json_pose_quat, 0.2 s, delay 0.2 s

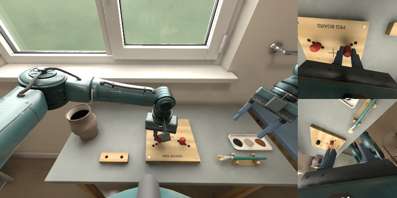R 377 -332 180, -19 46 -87, -75 -63 -18, 70. L 408 -45 60, -1 0 -100, 18 98 0, 23. Base. Head 0 40. Camera 114 0 516, 77 0 -64, 0 -100 0
{"right": {"position": [0.377, -0.332, 0.180], "rotation": [0.181, -0.884, 0.389, 0.185], "gripper": 0.070}, "left": {"position": [0.408, -0.045, 0.060], "rotation": [0.004, -0.090, -0.996, 0.000], "gripper": 0.023}, "base": [0.000, 0.000, 0.000], "head": [-0.001, 0.698]}

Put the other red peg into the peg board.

{"right": {"rotation": [0.181, -0.884, 0.389, 0.184]}, "left": {"position": [0.408, -0.046, 0.049], "gripper": 0.000}, "head": [-0.003, 0.697]}
